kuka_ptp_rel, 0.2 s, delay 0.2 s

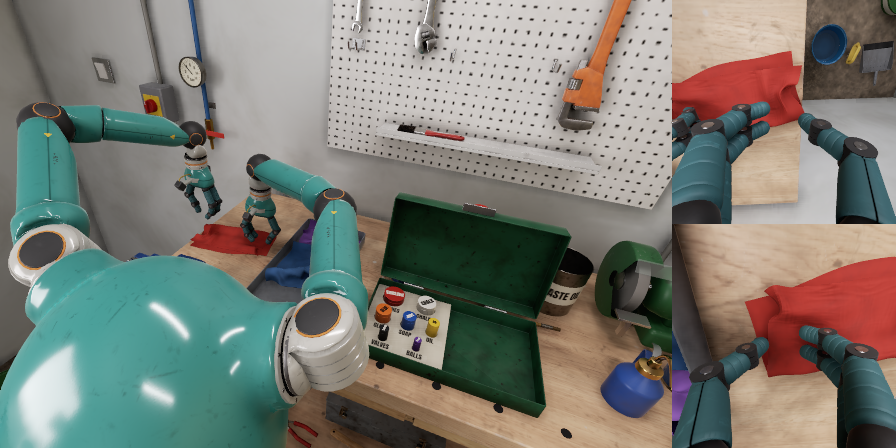R joints 115 14 -79 55 97 -84 -26, 536 122 29, 0 6 -100, 0 100 6, 32, tips 0 -25 146, 12 24 147, -12 24 147. L joints 137 75 -119 96 -65 74 118, 520 298 95, 1 3 -100, 15 99 3, 30, tips 0 24 146, 12 -23 147, -12 -23 147. Torso joints 428. Base. Camera -239 -321 665, 81 22 -55, 29 -95 5

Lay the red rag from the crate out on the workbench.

R: PTP_REL {A1 0.76, A2 0.17, A3 -1.81, A4 0.15, A5 1.58, A6 1.12, A7 -0.02}
L: PTP_REL {A1 0.28, A2 0.13, A3 0.00, A4 0.09, A5 0.00, A6 0.14, A7 0.03}
L: GRIP(29.7)
SET_torso({t1 -0.8})
